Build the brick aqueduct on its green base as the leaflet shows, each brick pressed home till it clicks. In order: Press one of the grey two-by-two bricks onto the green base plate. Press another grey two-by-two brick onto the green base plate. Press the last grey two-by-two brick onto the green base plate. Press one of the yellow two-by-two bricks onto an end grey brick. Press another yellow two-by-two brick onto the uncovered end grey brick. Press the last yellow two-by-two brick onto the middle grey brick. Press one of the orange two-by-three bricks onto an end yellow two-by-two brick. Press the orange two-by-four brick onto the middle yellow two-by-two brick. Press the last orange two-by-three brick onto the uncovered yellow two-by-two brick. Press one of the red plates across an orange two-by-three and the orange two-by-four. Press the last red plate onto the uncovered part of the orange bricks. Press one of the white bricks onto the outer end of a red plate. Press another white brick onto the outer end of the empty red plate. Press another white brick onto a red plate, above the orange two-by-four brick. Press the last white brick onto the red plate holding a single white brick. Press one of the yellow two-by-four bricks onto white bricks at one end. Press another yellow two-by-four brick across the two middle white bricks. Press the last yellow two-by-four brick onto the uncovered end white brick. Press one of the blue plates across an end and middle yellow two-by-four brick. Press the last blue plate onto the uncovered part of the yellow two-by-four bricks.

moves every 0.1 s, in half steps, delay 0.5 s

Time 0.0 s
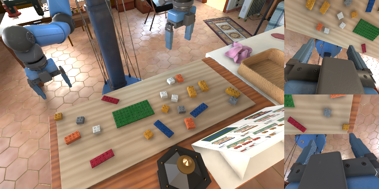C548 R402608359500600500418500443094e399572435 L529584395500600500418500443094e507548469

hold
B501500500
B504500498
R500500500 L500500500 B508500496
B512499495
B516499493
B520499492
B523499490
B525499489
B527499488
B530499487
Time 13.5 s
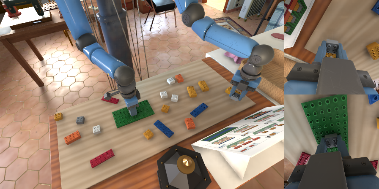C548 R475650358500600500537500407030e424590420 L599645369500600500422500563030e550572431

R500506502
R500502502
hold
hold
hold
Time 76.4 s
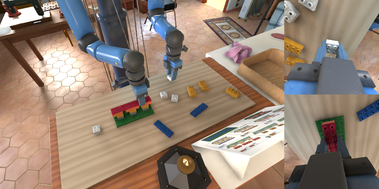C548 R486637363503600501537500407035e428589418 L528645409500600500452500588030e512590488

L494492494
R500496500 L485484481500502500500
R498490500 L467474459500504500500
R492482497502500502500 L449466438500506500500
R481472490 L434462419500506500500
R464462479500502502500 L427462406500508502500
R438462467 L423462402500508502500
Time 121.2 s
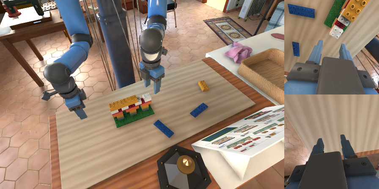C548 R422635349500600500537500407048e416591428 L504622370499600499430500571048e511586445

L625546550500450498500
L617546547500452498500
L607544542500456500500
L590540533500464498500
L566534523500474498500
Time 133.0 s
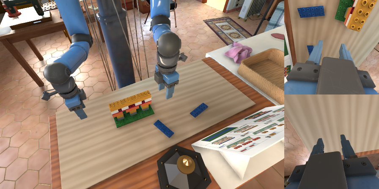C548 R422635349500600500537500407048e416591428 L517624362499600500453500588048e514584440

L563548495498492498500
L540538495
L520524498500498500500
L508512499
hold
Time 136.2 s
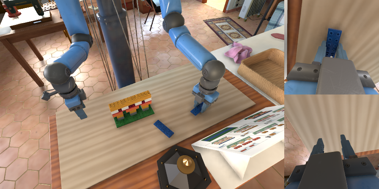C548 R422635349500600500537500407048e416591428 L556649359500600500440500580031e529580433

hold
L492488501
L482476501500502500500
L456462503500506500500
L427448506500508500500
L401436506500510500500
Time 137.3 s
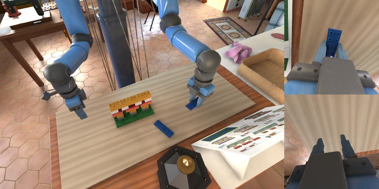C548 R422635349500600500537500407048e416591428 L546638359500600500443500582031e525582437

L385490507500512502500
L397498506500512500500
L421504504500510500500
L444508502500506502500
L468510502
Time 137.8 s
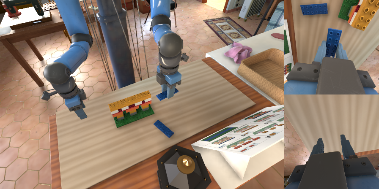C548 R421635349500600500537500407048e416591427 L513623361501600500453501588031e514584439

L486510501
L496506502
L498502502500502500500
L500500500
hold
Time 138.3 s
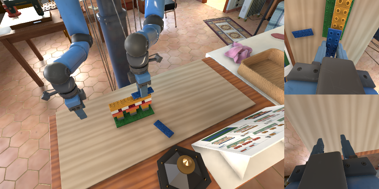C548 R421635349500600500537500407048e416591428 L488622363501600500462501593031e506583438

hold
hold
hold
L500502502
L500506502
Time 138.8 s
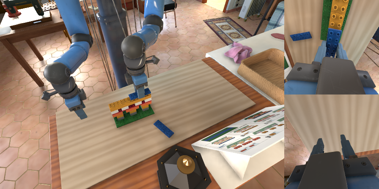C548 R421635349500600500537500407048e416591428 L486624363501600500463500593031e505583439

L500506500
L500506500
L500506500
L500508500
L500512500
L500516500
L500520500
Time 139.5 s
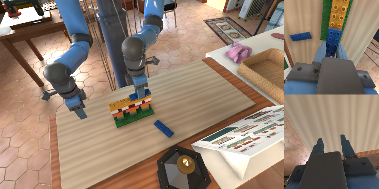C548 R421635349500600500537500407048e416591428 L486625363501600500463500593031e505583439

L500526500
L500530500
L500534500
L500538500
L500540500
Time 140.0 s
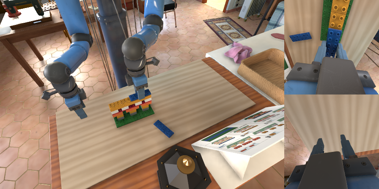C548 R421635350500600500537500407048e416591428 L486625363500600499463501593031e505583439

hold
L500530502
L500526502
L500522500
L500518500
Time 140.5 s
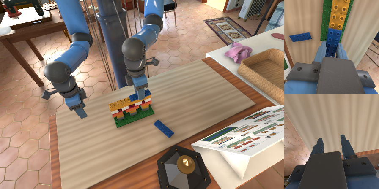C548 R421635350500600500537500407048e416591428 L486626363501600499463501593031e505583439

L500512500
L500508500
L500504500
L500502500
L500500500
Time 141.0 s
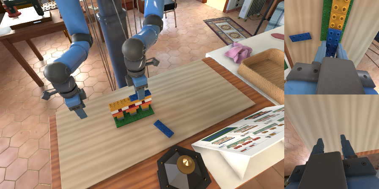C548 R421635350500600500537500407048e416591428 L486626363501600499463501593031e505583439

hold
hold
L500500502502500500517
hold
hold
hold
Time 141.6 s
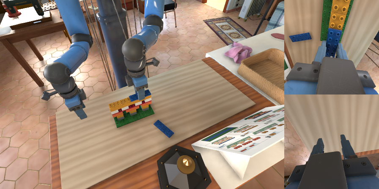C548 R421635349500600500537500407048e416591427 L486626363500600499463501593031e505584439

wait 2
L500492498500498500500
L502476496500494500500
L509464493500484500500
L515462485500468500500
L522472476500450500500
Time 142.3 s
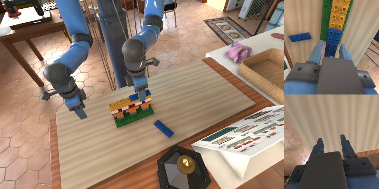C548 R421635349500600500537500407048e416591427 L486626363500600500463500593048e505583439

L526486470500438500500
L531498466500432500500
L531504464500428500500
L531512464500428500500
L531520466498428500500
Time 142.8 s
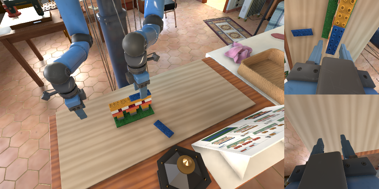C548 R421635349500600500537500407048e416591428 L488620361500600500451500587048e506582436

L531532466498428500500
L531544466500428500500
L531552464500428500500
L531556464498430500500
L531558466498434500500
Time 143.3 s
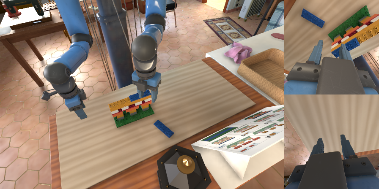C548 R421635349500600500537500407048e416591428 L496619352500600501408500539048e508578429

L526558470498438500500
L522552476498448500500
L517546481500462500500
L509536489500476500500
L504524494498486500500
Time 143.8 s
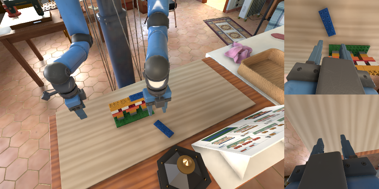C548 R421635349500600500537500407048e416591428 L505632342500600500404500472048e511574422

L502514498498494500500
hold
hold
hold
hold
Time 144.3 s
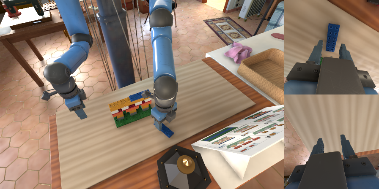C548 R422635349500600500537500407048e416591428 L510645336500600501424500435048e513568413

L500504500
L500510500
L500518498
L500524498
L500520500
L500514502
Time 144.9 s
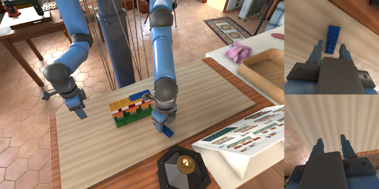C548 R421635349500600500537500407048e416591428 L510647336500600500426500432048e513567413

L500506500
hold
hold
L500500500500500500460
L500500500500500500460
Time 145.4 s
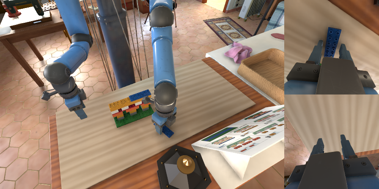C548 R421635349500600500537500407048e416591428 L510652336500600500426500432048e513565410

L500498500500500500460
hold
L500500500500500500466
hold
hold
L500492500
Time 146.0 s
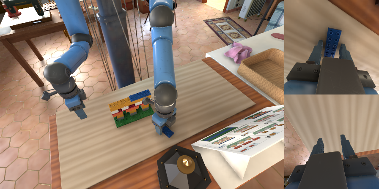C548 R421635349500600500537500407048e416591428 L510653335500600500426500432041e513564409

L500484502
L500474502
L500470500
L500474500
L500482500
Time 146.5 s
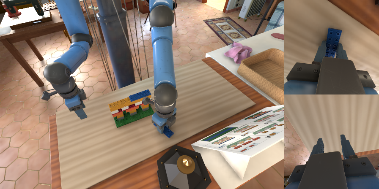C548 R421635349500600500537500407048e416591428 L510653335500600500426500432031e513564409

L500490500
hold
hold
hold
L498490502500504500500
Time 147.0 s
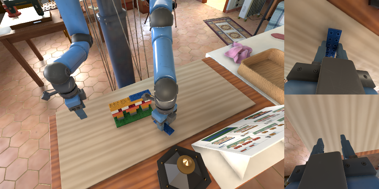C548 R421635349500600500537500407048e416591428 L510646335500600500426500432031e513567413

L492478505500510500500
L479464508500524500500
L467450511500538500500
L457440517500552500500
L448434522500562500500
L444434524502566500500
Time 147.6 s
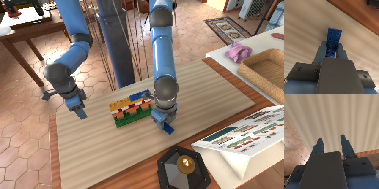C548 R421635349500600500537500407048e416591428 L510645336500600500426500433031e513568413

L442438522502566500500
L442446522502566500500
L444458522500566500500
L444474522500566500500
L442488524500568500500
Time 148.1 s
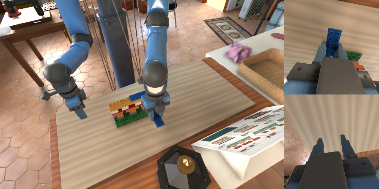C548 R421635349500600500537500407048e416591427 L501631339500600499405500468031e509572419

L442496524500568500500
L444500522500566500500
L446504522502564500500
L448506520502560500500
L455510517500552500500
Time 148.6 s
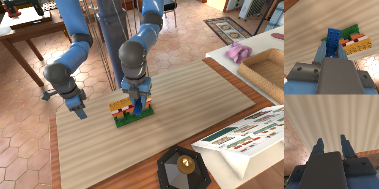C548 R421635349500600500537500407048e416591427 L485618345500600500405500530031e503574422

L465516513500542500500
L477520510500530500500
L485518507500518502500
L494514504500508502500
L498510502
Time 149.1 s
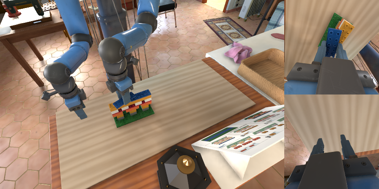C548 R421635349500600500537500407048e416591428 L470618352500600500440500580031e497574425

L500504500
hold
hold
hold
hold
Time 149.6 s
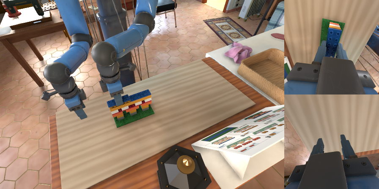C548 R421635349500600500537500407048e416591428 L463623354500600500463500593031e495575427

L502502500
L502504502500502500500
L502504502
L500502500
L500502500
L502502502
L502504502
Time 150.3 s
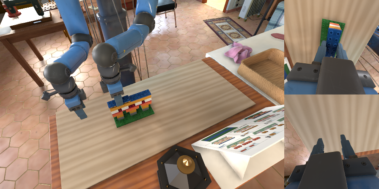C548 R421635349500600500537500407048e416591428 L464624354500600500463500593031e495575427

L502506500
L500508500
L500512500
L500516500
L500520500
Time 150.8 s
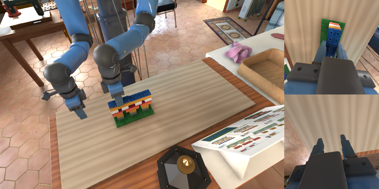C548 R421635349500600500537500407048e416591428 L464625354500600500463500593031e495575427

L500526500
L500530500
L500534500
L500538500
L500540500
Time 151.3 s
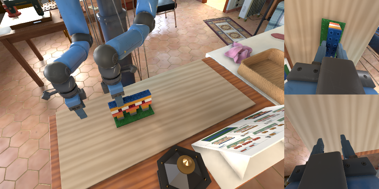C548 R422635350500600500537500407048e416591428 L464625354500600500463500593031e495575427

hold
L500536500
L500530500
L500526500
L500522500
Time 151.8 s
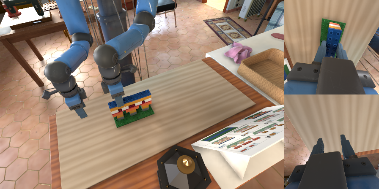C548 R422635350500600500537500407048e416591428 L464625354500600499463500593031e495575427

L500518500
L500514500
L500510500
L500506500
hold
hold
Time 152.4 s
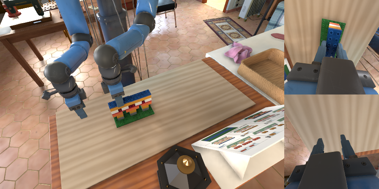C548 R422635350500600500537500407048e416591428 L464625354499600499463500593031e495575427

hold
L500508500
L500512500500500502500
L500516500
L500522500
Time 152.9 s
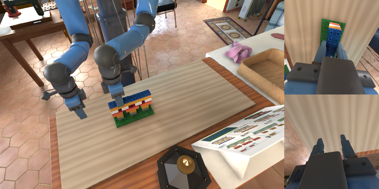C548 R421635349500600500537500407048e416591427 L464625354499600500463500593031e495576428

L500528500
L500534500
L500540500
L502544500
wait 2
L502534500
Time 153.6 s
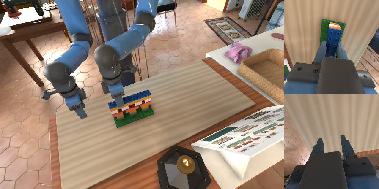C548 R422635350500600500537500407048e416591428 L464625354499600499463500593031e495575427

L500530500
L500524500
L500520500
L500514500
L500510500
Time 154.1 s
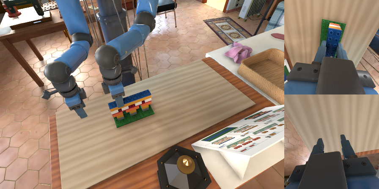C548 R422635350500600500537500407048e416591428 L464626354498600498463501593031e495576428

L500506500
L502500502
L502500502
hold
hold
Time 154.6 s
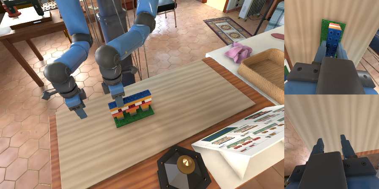C548 R422635350500600500537500407048e416591427 L464626354498600499463501593031e495576428

L500500502502500498500
hold
L500500500502500498517
hold
hold
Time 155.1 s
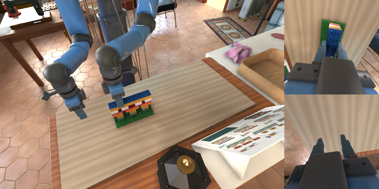C548 R421635349500600500537500407048e416591427 L464626354498600499463500593031e495576428

L500502502500500500500
hold
L500500500
R500500500500500500540 L502494500
R500500500500500500540 L502486500
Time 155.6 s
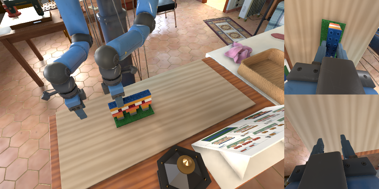C548 R421635349500600500537500407048e416591427 L464626354499600500463500593031e495576428

R500500500500500500540 L512478505
R500500500500500500540 L525468512500500498500
R500500502500500500540 L544468522500500498540
R500500502500500500529 L560472529500500498540
L562484529500500498540
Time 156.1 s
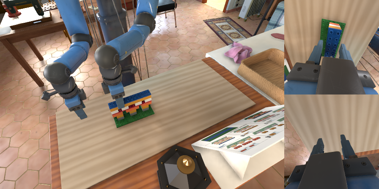C548 R421635349500600500537500407048e416591428 L464625354499600500463500593048e495576428

L552494524502500500538
L539500517
L521500510
L508500503
hold
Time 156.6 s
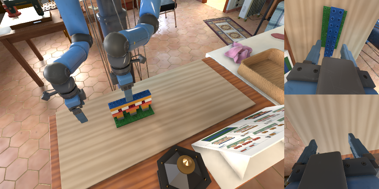C548 R421635349500600500537500407094e416591428 L475618359500600499463501593063e499579432

hold
hold
hold
hold
L508500505
